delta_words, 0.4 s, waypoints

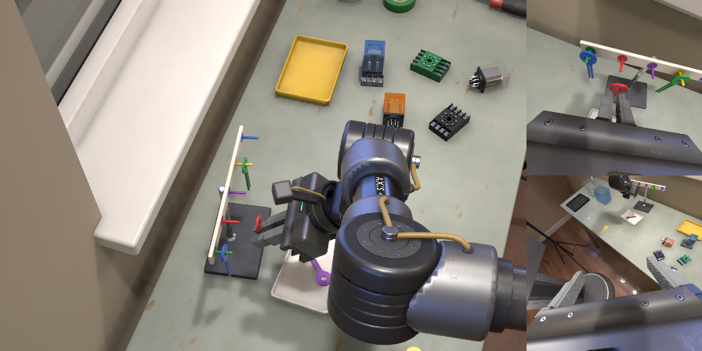R 513 814 799, -60 68 -42, -57 1 82, 110. L -60 1071 621, -70 70 13, 18 0 98, 8. Camera 1191, -5 83 56, 100 6 0

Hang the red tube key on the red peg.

R right 0 L left 17 down 2 away 2 tipaway 0 close 8
